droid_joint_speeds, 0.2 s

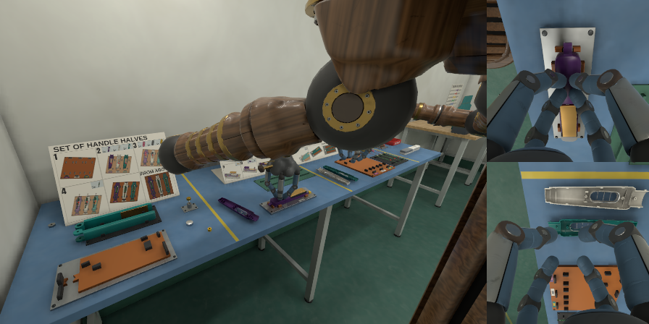R joints 74 74 -88 108 75 -97 70, 611 -452 928, 0 0 -100, 80 -60 0, 48, tips 0 -34 179, 34 0 179, 0 34 179, -34 0 179. L joints 32 67 -96 115 67 -94 -45, 542 19 854, 0 0 -100, 61 79 0, 13, tips 0 17 179, 16 0 179, 0 -16 179, -16 0 179. Torso joints 324. Base. Camera -125 494 1339, 84 -38 -39, -40 -91 2

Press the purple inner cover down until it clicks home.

[0.00, 0.00, 0.00, -0.01, 0.00, 0.00, 0.00, 0.75, 0.000, 0.000, 0.000, 0.000, 0.000, 0.000, 0.000, 0.000, 0.000, 0.000, 0.000, 0.000, -0.01, -0.03, -0.04, -0.04, -0.05, 0.03, -0.02, 0.93, 0.000, 0.000, 0.000, 0.000, 0.000, 0.000, 0.000, 0.000, 0.000, 0.000, 0.000, 0.000, 0.000, 0.000, 0.000, 0.00]
